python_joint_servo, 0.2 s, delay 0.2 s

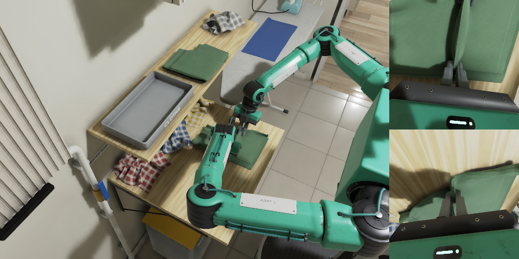R joints 85 45 -108 105 -90 54 -31, 551 -158 18, 2 31 -95, -100 2 -1, 8. L joints 85 21 -107 95 89 -54 -17, 554 -27 18, 0 -31 -95, -100 2 -1, 7. Torso joints 673. Base. Camera 285 716 1110, 32 -55 -77, -87 -50 -1
right.servo_j([1.488, 0.792, -1.877, 1.840, -1.574, 0.949, -0.537])
right.gripper.move(0.008)
left.servo_j([1.490, 0.362, -1.872, 1.665, 1.546, -0.948, -0.304])
left.gripper.move(0.007)
torso.move(0.673)
base.move(0.000, 0.000, 0.000)

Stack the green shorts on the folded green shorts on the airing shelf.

right.servo_j([1.512, 0.802, -1.864, 1.859, -1.552, 0.981, -0.532])
right.gripper.move(0.004)
left.servo_j([1.512, 0.371, -1.854, 1.688, 1.564, -0.974, -0.295])
left.gripper.move(0.004)
